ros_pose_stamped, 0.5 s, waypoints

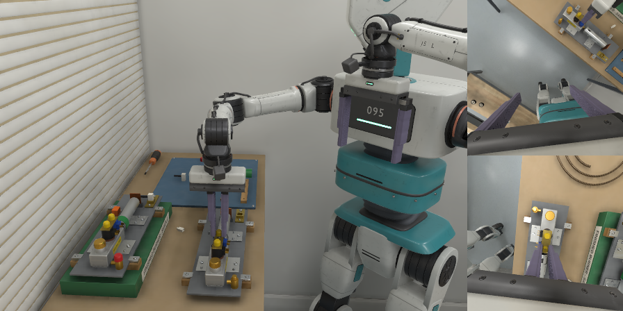R 544 -152 103, 0 0 -100, 72 -70 0, 15. L 291 78 324, 0 0 -100, 0 -100 0, 128. Base. Camera 1098 562 664, -60 -71 -37, -76 65 0
right_pose: {position: {x: 0.5444, y: -0.1515, z: 0.1030}, orientation: {x: 0.921, y: 0.389, z: 0.001, w: 0.001}}
right_gripper: {position: 0.0149}
left_pose: {position: {x: 0.2909, y: 0.0780, z: 0.3239}, orientation: {x: 1.000, y: 0.000, z: 0.000, w: 0.000}}
left_gripper: {position: 0.1280}
base: {forward: 0.0000, left: 0.0000, turn_left: 0.000}

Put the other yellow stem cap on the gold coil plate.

right_pose: {position: {x: 0.5443, y: -0.1521, z: 0.0955}, orientation: {x: 0.921, y: 0.389, z: 0.001, w: 0.001}}
right_gripper: {position: 0.0000}
left_pose: {position: {x: 0.2908, y: 0.0779, z: 0.3239}, orientation: {x: 1.000, y: 0.000, z: 0.000, w: 0.000}}
